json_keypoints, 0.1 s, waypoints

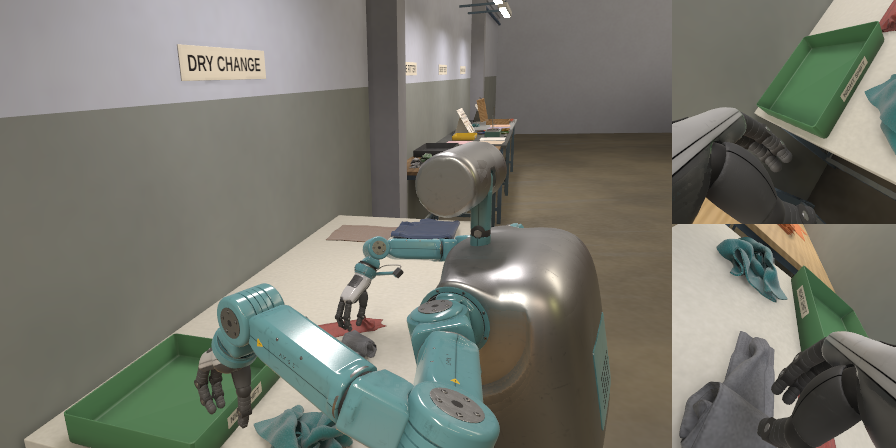R 496 -200 884, 4 5 -100, 26 96 6, 26, tips 15 26 124, 22 67 125, 4 67 125. L 348 450 1060, -1 0 -100, -98 21 1, 50, tips 15 -15 125, 21 -79 125, 4 -79 125. Base. Camera -170 957 1539, 50 -82 -26, -86 -51 -5
{"right": {"points": [491.9, -205.9, 1003.9, 490.3, -222.4, 882.8, 502.5, -177.8, 885.4], "thumb": [15.1, 25.9, 124.3], "index": [21.5, 67.1, 125.3], "middle": [4.4, 67.4, 125.3]}, "left": {"points": [349.1, 450.8, 1179.8, 313.9, 457.6, 1060.1, 382.1, 443.1, 1059.5], "thumb": [14.7, -14.5, 124.7], "index": [20.9, -79.2, 125.2], "middle": [4.2, -79.4, 125.3]}, "base": [0.0, 0.0, 0.000]}

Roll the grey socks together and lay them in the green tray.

{"right": {"points": [487.1, -254.2, 1001.2, 488.6, -253.0, 879.0, 502.0, -209.6, 888.4], "thumb": [15.0, 26.0, 124.3]}, "left": {"points": [348.0, 450.6, 1179.6, 313.0, 457.4, 1059.9, 380.9, 443.1, 1059.3], "thumb": [14.6, -13.5, 123.7], "index": [21.0, -79.4, 125.2], "middle": [4.1, -79.1, 125.6]}, "base": [0.3, 0.4, 0.000]}
